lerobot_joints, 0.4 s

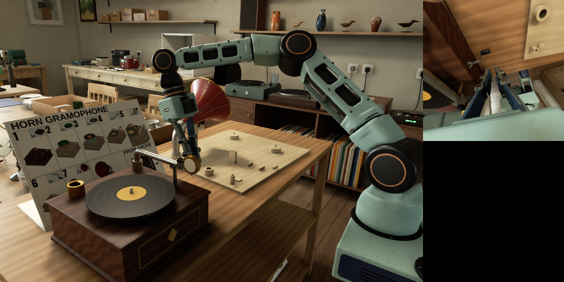R joints 18 50 55 68 -28 98 -146, 524 105 950, -34 1 -94, -3 -100 0, 13. Torso joints 250. Base. Camera 17 746 1291, 54 -78 -33, -82 -57 2
{"j1.pos": 18.1, "j2.pos": 49.6, "j3.pos": 54.7, "j4.pos": 67.6, "j5.pos": -28.2, "j6.pos": 97.6, "j7.pos": -146.3, "grip.pos": 9, "t1.pos": 250.4, "forward.pos": 0.0, "left.pos": 0.0, "turn_left.pos": 0.0}

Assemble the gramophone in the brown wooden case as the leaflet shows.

{"j1.pos": 28.1, "j2.pos": 42.7, "j3.pos": 55.0, "j4.pos": 85.7, "j5.pos": -34.5, "j6.pos": 74.5, "j7.pos": -144.1, "grip.pos": 9, "t1.pos": 250.8, "forward.pos": -0.1, "left.pos": 0.0, "turn_left.pos": 0.0}
